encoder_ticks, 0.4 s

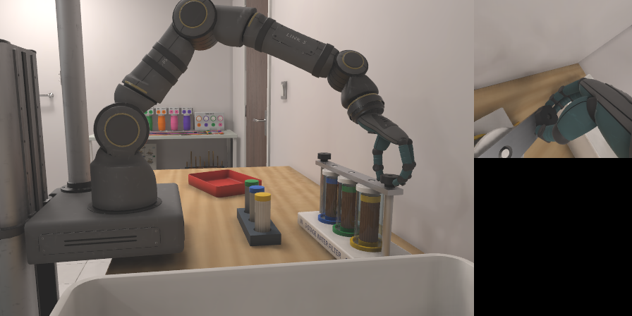R joints -7 31 -28 88 -24 46 71, 535 -207 185, -1 0 -100, 29 -96 0, 28, tips 13 18 105, 20 59 105, 5 59 105. Torso joints 582. Base. Camera 144 -812 328, 18 97 -16, 98 -19 0
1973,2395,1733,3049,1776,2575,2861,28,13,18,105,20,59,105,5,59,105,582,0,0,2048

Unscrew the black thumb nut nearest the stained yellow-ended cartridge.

2364,2288,2086,3165,2035,2320,2042,12,13,32,101,19,52,104,5,52,103,582,0,0,2048
